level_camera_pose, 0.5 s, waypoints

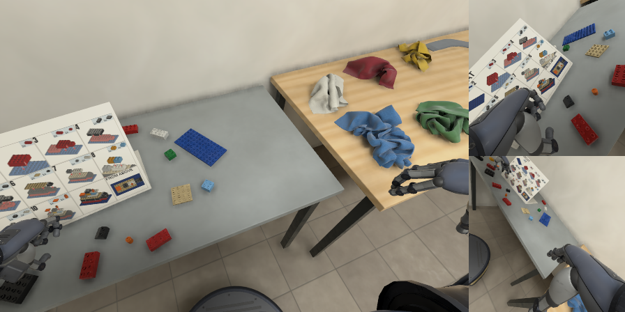R 369 395 177, 0 100 0, -74 0 67, 96, tips 15 -12 123, 21 106 124, 4 106 125, -13 107 122, -28 104 102. L -435 555 149, 0 100 0, 4 0 -100, 22, tips 17 -21 107, 17 -73 107, 6 -44 74, -10 -40 66, -22 -39 59. Base. Camera 666, 0 79 61, 100 0 0
R592599294500600500426500567096t500500500i500500500m500500500r500500500l500500500 L391639287500600500504500400022t500500500i500500500m500500500r500500500l500500500 B500500500

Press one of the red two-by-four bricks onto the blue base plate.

R592599295 B557503571
